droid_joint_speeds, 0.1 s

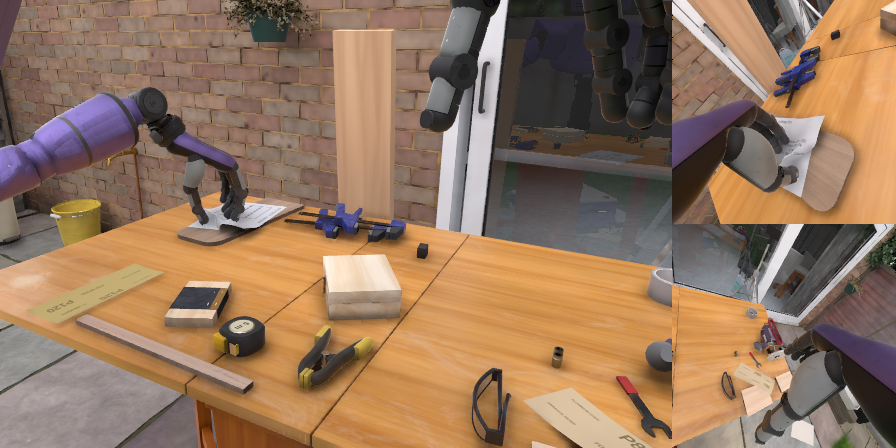R joints 96 11 -66 109 60 -113 84, 662 33 436, 1 0 -100, 100 0 1, 168, tips 26 -19 216, 37 182 218, 7 183 219, -22 184 213, -49 181 180. L joints -21 45 56 93 64 -74 -25, 429 1009 38, 0 0 -100, -98 -18 0, 52, tips 27 -47 217, 37 -131 219, 7 -120 219, -22 -121 213, -48 -124 191. Torso joints 429. Camera 345 -361 483, 28 90 -33, 95 -30 1

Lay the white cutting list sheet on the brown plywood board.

[0.00, -0.01, 0.00, -0.01, 0.00, 0.00, 0.00, 0.00, 0.000, 0.000, 0.000, 0.000, 0.000, 0.000, 0.000, 0.000, 0.000, 0.000, 0.000, 0.000, 0.000, 0.000, 0.000, -0.02, 0.07, 0.11, 0.13, 0.03, -0.16, 0.13, 0.57, 0.003, 0.091, 0.007, 0.000, -0.049, 0.000, 0.000, -0.091, 0.005, 0.000, -0.085, 0.005, 0.005, -0.066, 0.000, 0.000]
